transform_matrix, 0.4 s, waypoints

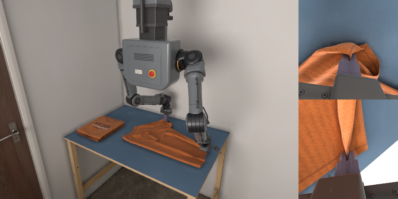R 232 -318 23, 64 0 -77, 77 0 64, 4. L 435 138 43, 0 0 -100, 1 -100 0, 2. Base. Camera -1009 -651 892, 77 52 -37, 55 -83 -1
right matrix: -0.004 0.769 0.640 0.232 1.000 0.004 0.002 -0.318 -0.001 0.640 -0.769 0.023; gripper: 0.004
left matrix: 1.000 0.010 0.000 0.435 0.010 -1.000 0.001 0.138 0.000 -0.001 -1.000 0.043; gripper: 0.002
base: 0.000 0.000 0.000

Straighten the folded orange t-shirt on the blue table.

right matrix: -0.004 0.768 0.640 0.232 1.000 0.004 0.001 -0.318 -0.001 0.640 -0.768 0.024; gripper: 0.006
left matrix: 1.000 0.011 0.001 0.452 0.011 -1.000 0.001 0.138 0.001 -0.001 -1.000 0.038; gripper: 0.000
